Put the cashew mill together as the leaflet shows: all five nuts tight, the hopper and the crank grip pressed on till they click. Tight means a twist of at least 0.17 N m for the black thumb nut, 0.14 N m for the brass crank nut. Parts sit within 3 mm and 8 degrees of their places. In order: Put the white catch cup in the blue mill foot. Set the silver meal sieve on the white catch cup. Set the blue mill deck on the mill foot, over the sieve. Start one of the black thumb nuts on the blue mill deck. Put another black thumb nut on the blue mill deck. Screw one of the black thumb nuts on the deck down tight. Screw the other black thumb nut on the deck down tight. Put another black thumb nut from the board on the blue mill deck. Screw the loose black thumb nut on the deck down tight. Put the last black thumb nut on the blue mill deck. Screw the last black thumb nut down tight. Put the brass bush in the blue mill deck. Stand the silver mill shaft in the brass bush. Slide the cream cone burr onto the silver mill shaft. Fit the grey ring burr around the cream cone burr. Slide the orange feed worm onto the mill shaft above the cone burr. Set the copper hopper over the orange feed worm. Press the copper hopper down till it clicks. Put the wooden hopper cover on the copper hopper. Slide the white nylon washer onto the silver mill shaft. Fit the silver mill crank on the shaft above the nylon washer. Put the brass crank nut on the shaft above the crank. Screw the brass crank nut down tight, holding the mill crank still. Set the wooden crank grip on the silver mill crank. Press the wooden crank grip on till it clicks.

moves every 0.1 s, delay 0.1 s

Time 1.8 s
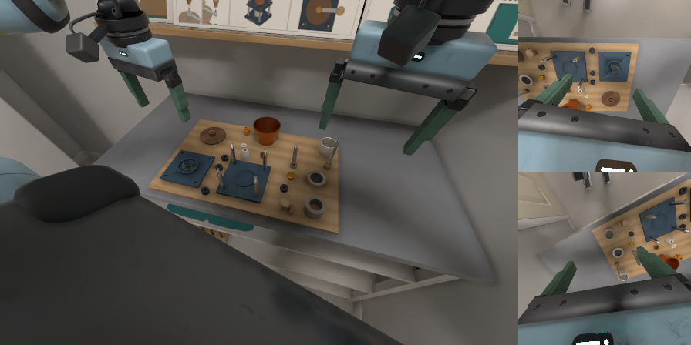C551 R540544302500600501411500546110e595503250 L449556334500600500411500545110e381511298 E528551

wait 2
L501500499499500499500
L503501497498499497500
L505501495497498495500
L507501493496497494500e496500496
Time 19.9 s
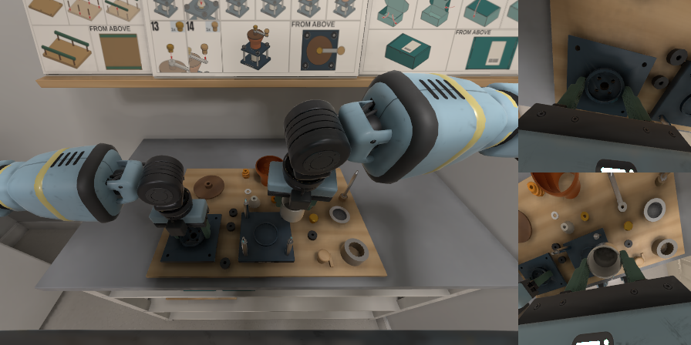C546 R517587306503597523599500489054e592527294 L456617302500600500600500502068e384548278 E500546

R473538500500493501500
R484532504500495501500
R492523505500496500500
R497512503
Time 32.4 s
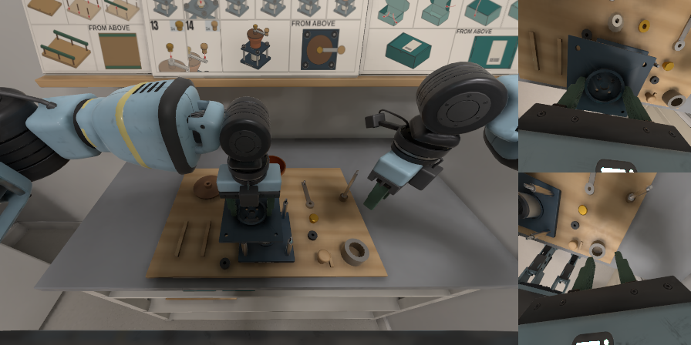C546 R564579305499600501579500561037e629528267 L496591303500600500600500502068e419533295 E500546

R515509501500492499500
R506507501 L499499500
R501502500500499500500
R500500499
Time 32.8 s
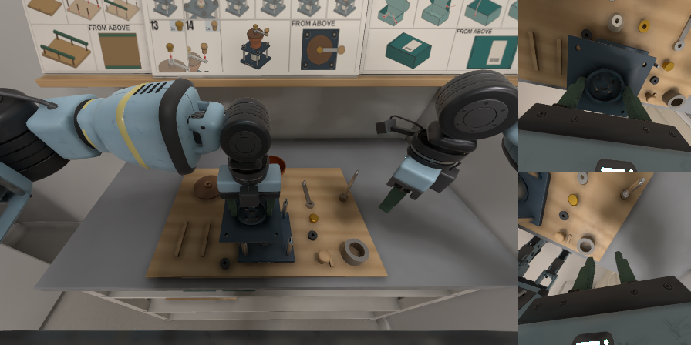C546 R570581305500600501573500568037e633530262 L496591303500600500600500502068e419534295 E500546

hold
L501499500
L506499500
L511499500
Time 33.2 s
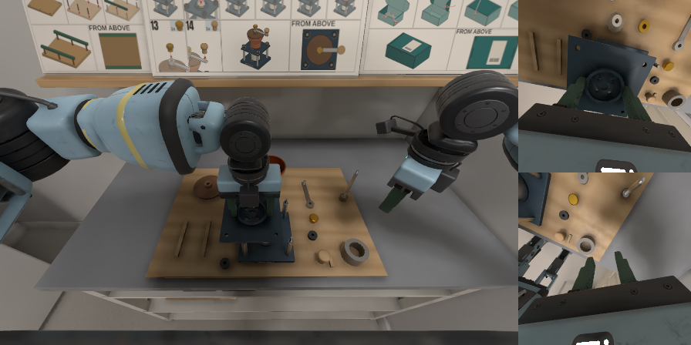C546 R570581305500600501573500568037e634530262 L497591303500600500600500502068e420534296 E500546

L513500500
L514500500
L513500500
L512500500
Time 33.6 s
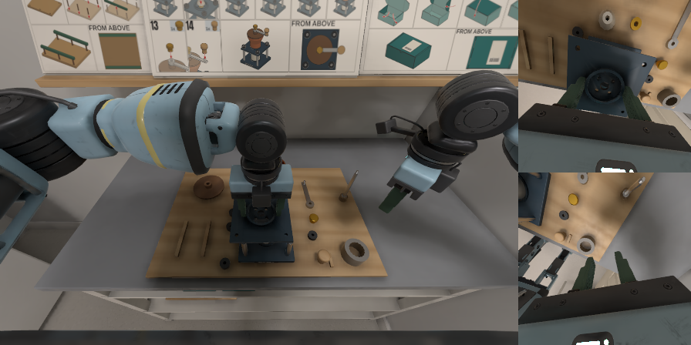C546 R570581305500600501573500568037e633530262 L502591303500600500600500502068e424534297 E500546

L508501500
L503502500
L500504500
L499505500
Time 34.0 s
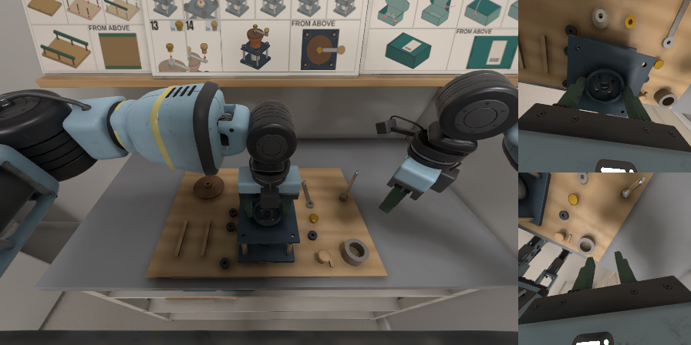C546 R570581305500600501573500568037e633530262 L505593304500600500600500502068e428535297 E500546

hold
L500500500
R500500500
hold
L500500500
L500505500
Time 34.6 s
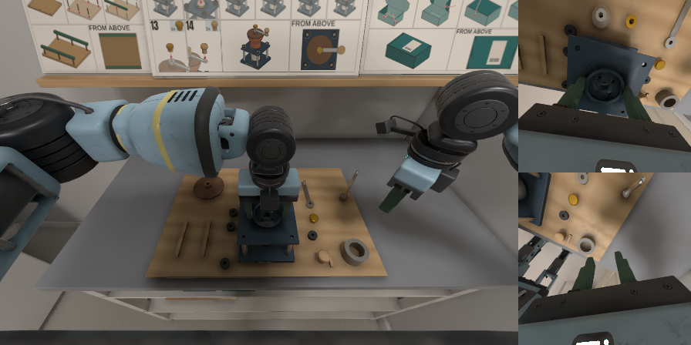C546 R570581305500600501573500568037e633530262 L505594304500600500600500502068e428536297 E500546

L500511500500500500510
L500509500
hold
hold
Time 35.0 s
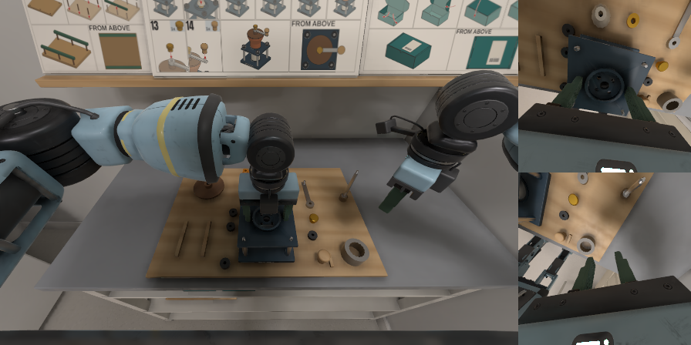C546 R570581305500600501573500568037e633530262 L505597304500600500600500502078e428538297 E500546

R499501500 L500499500
R492507500500499500500 L499493500501502500500
R482515499500498500500 L496486499502504500500e496487498
R470524499500496500500 L488486498503508500500
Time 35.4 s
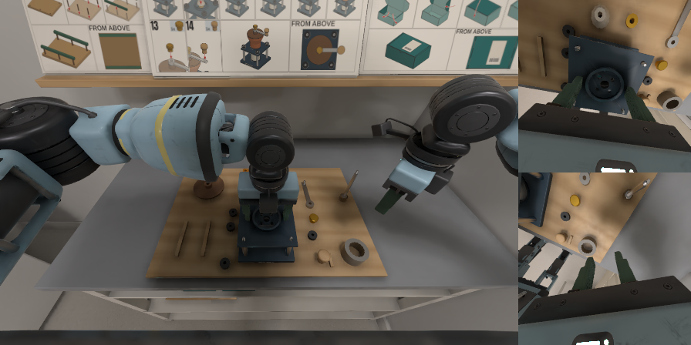C546 R567583305500600500572500569037e633531263 L504595304500600501600500500078e427537297 E500546

R461529500500495500500 L478489498505513500460
R454532500500494500500 L466494500508518499500
R452532499500493500500e465507536 L458497503509521498500
R457534498500493500500 L456501506509523497500
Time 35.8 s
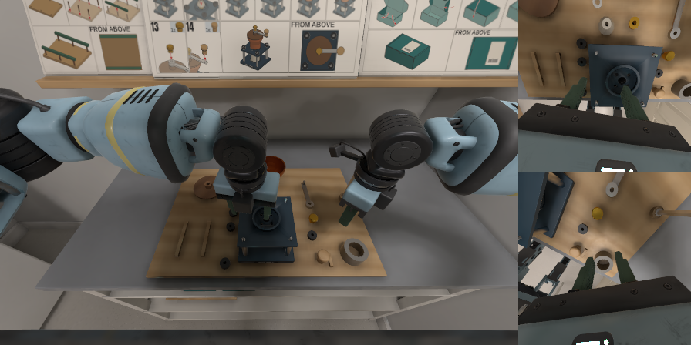C546 R547599305500600500565500576037e619535279 L490591303503599511597500474048e411533293 E500546

R465533499500494500500 L459504509510524496500
R478529500500496501500 L466509512510525495500
R490523500501497501500 L474514513509526495500
R497513500 L487519511509525494500e469515480
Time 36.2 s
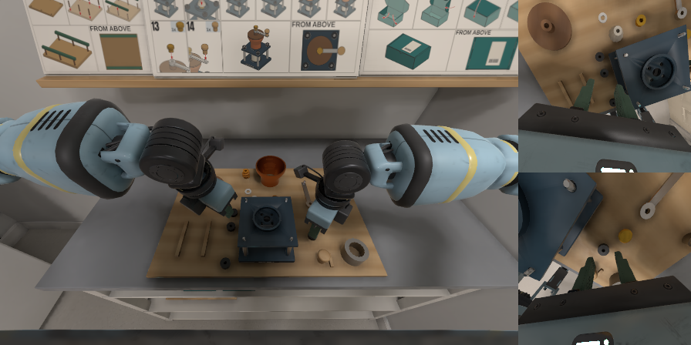C546 R537610304500600500560500580037e611540286 L477594307515597521583500444038e394537286 E500546

R499504500500500500500 L499523508508523493500
L509527503506521493500
L515530500505518494500
L514526498503513496500
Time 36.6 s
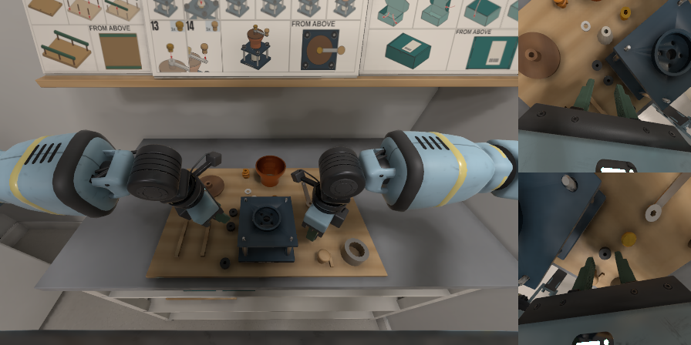C546 R536612304500600500560500580037e610541287 L478606310533591523557500418038e385547279 E500546

L510519498502507497500
L505510499
L502504499
L501500500500500500500
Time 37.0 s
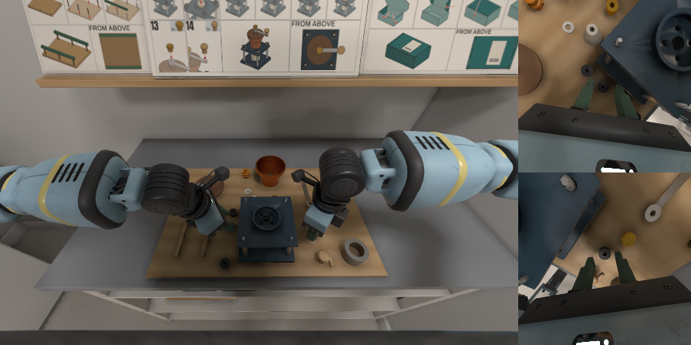C546 R536612304500600500560500580037e610541287 L481612309537590522552500414038e386551279 E500546

hold
R501501500 L500501501
R501508500 L500508500
R501516500 L500516500
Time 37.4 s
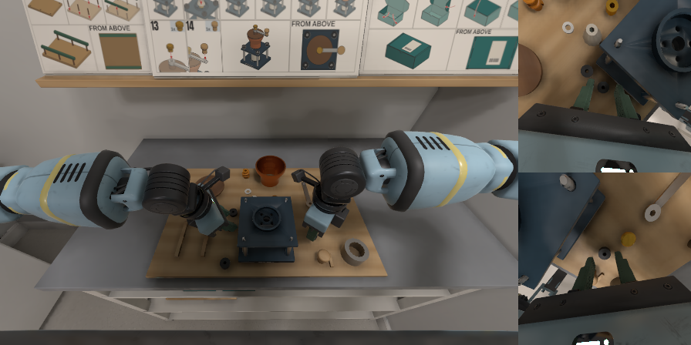C546 R537612304500600500560500580037e610541287 L481612309537590522552500414038e386551279 E500546

R500518500 L500517500
R500515500500500500463 L499514500500500500462
R500508499 L499508499
hold
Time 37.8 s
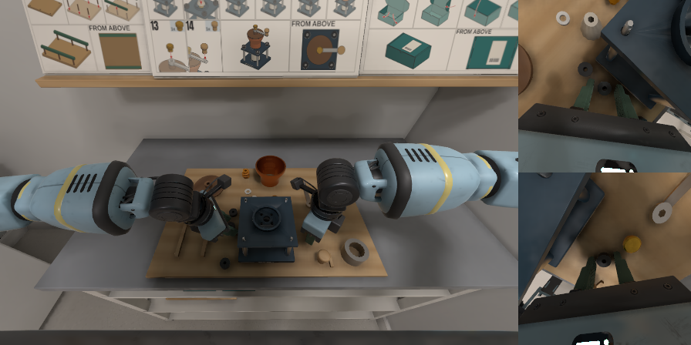C546 R537619304500600500560500580026e609545287 L481619309537590522551500414038e386554279 E500546

R500500500
hold
L500500501
hold
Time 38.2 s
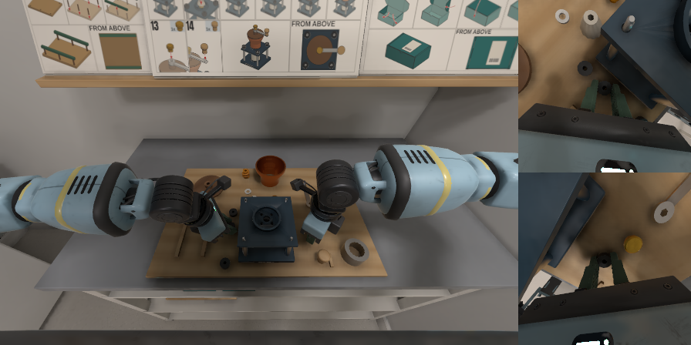C546 R537619304500600500560500580022e609546287 L481619309537590522552500414024e386555279 E500546

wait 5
R500499500
hold
hold
R499500500
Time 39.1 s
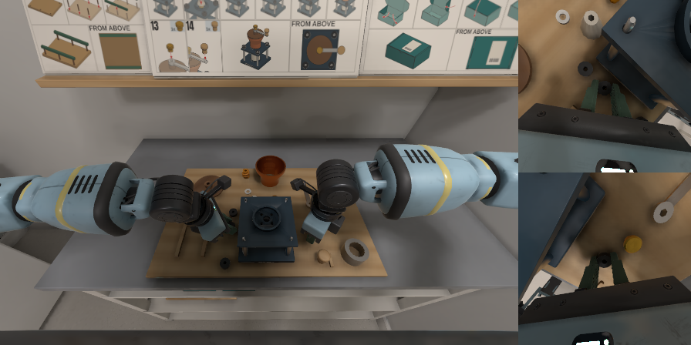C546 R537619304500600500560500580022e609546287 L481619309537590522552500414023e386555279 E500546

hold
R500500500 L500499500
L500491499500497500500
L500481497500492500500
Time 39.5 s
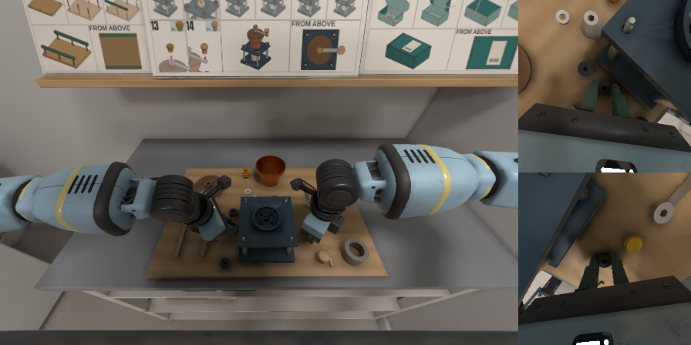C546 R537619304500600500560500580022e609546287 L481618309537590523553500415023e386554279 E500546

L499474492500483500500
L498471488500476500500
L496470487500471500500
L496471487500467500500e515486512
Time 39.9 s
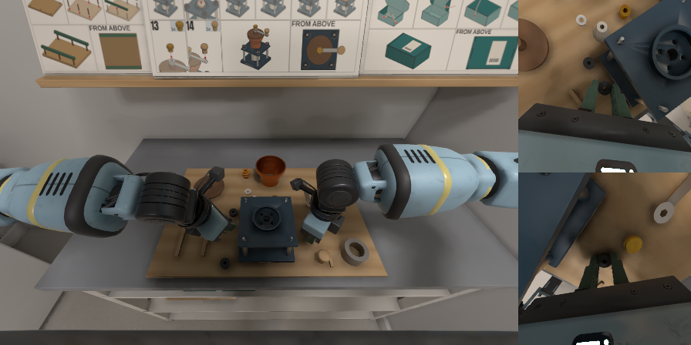C546 R537619304500600500560500580022e609546287 L480605305528590534578500437023e388550281 E500546

L499473487500465500500
L503475486499465500500
L510477485499465501500
L517479483499467501500e557480525
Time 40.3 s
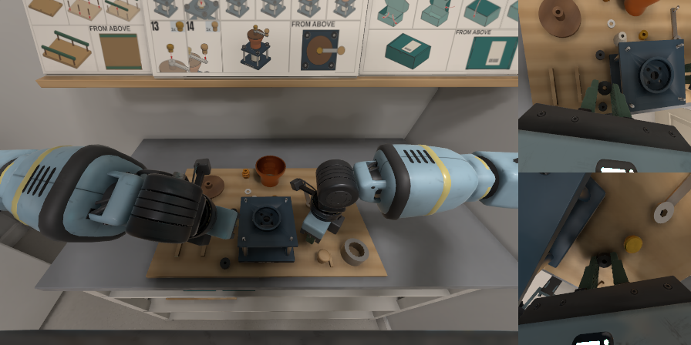C546 R537619304500600500560500580022e609546287 L481594299507590543599500485023e401545290 E500546

L523484482500471500500e558470521
L524490482500476500500e554467514
L518499486499481501500e544473507
L511504492500487500500e528480502
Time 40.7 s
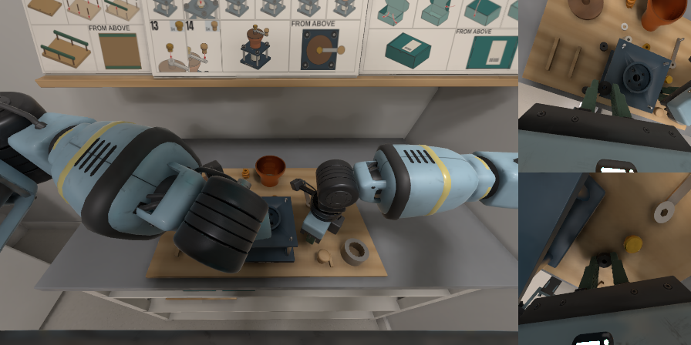C546 R537619304500600500560500580022e609546287 L489589292491590543598500519023e419535296 E500546

L505505497500494499500e513490500
hold
L500500500499500500500
hold
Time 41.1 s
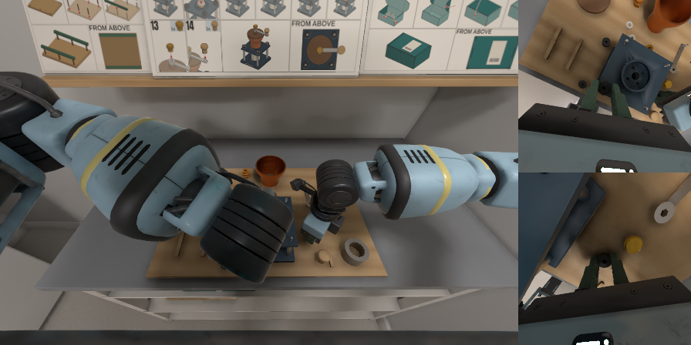C546 R537619304500600500560500580022e609546287 L491590291488590542596500527023e427529296 E500546

hold
L500503500
L500506500
L500506499
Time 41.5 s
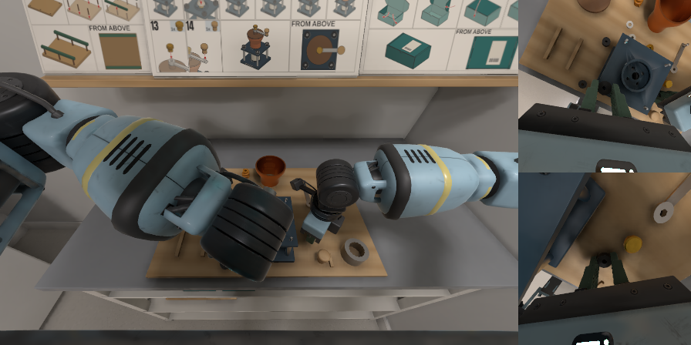C546 R537619304500600500560500580022e609545287 L491591291488590542596500527023e427530297 E500546

L500504499
L500505500
L500506500
L500504500
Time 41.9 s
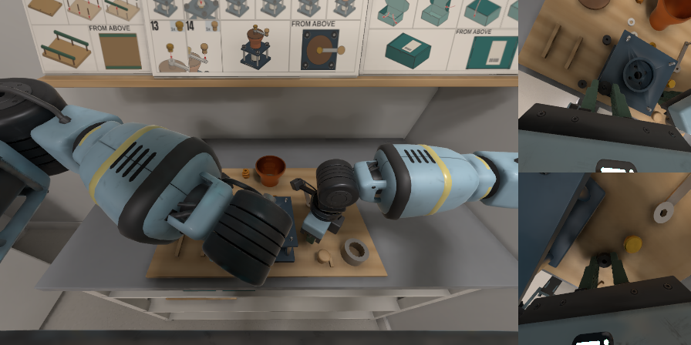C546 R537619304500600500560500580022e609546287 L491594291488590542596500527023e427531297 E500546

hold
hold
L500501500
L500502500500500500510
L500501500500500500509
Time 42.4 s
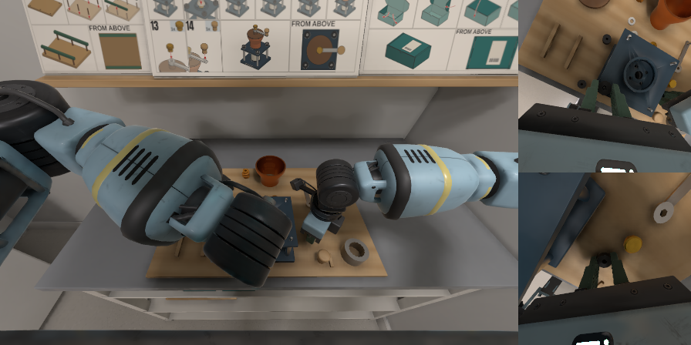C546 R537619304500600500560500580022e609546287 L491595291488590542596500527023e428532297 E500546

hold
hold
L500499500500499500500
L500492500500498500500
L500486500500496500500
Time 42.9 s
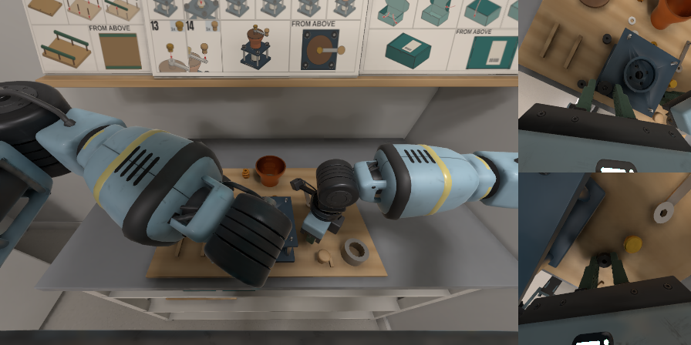C546 R537619304500600500560500580022e609546287 L491595291488590542596500527032e428532297 E500546

L499487500499488499500e505481497
L500491500497478499500e510477497
L501492500496468498500e516475495
L501491499496461497505e512484497
